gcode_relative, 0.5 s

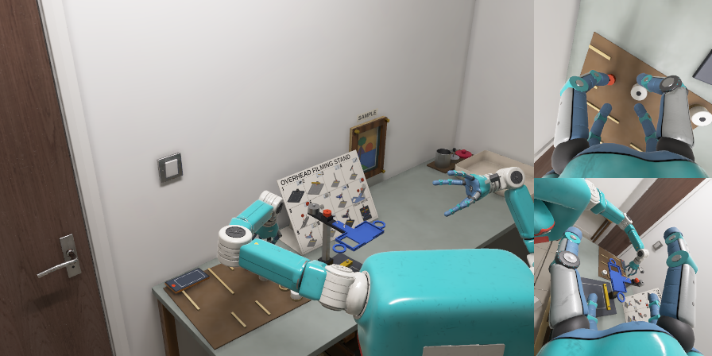R 391 -106 405, -28 96 -7, 96 28 1, 126, tips 0 -73 123, 72 0 123, 0 72 123, -72 0 123. L 546 467 131, 29 12 -95, 30 -95 -3, 54, tips 0 34 123, 34 0 123, 0 -34 123, -34 0 123. Base. Camera -1064 450 1253, 88 0 -47, -1 -100 -3

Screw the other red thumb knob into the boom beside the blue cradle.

T2 G91 G1 X15.0 Y41.7 Z-45.3 A-5.5 B8.4 C17.4 S53.4
